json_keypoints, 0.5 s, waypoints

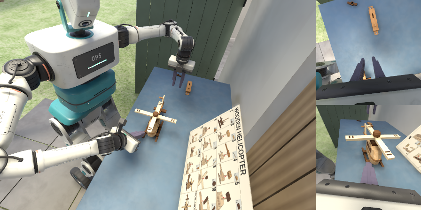R 398 5 38, 3 81 -58, 100 -3 0, 0. L 384 340 146, -3 12 -99, 97 25 0, 29. Base. Camera 691 -408 733, -35 63 -69, 82 57 11
{"right": {"points": [394.3, -91.8, 108.0, 387.7, 5.8, 37.8, 407.7, 5.1, 37.8]}, "left": {"points": [388.2, 326.2, 265.1, 407.7, 346.1, 145.9, 360.5, 334.0, 146.1]}, "base": [0.0, 0.0, 0.000]}

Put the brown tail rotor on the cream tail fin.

{"right": {"points": [395.2, -91.9, 107.6, 387.6, 5.7, 37.4, 407.8, 5.2, 37.4]}, "left": {"points": [399.9, 425.1, 255.9, 430.1, 472.2, 143.7, 358.6, 462.5, 143.6]}, "base": [-0.4, 0.0, 0.000]}
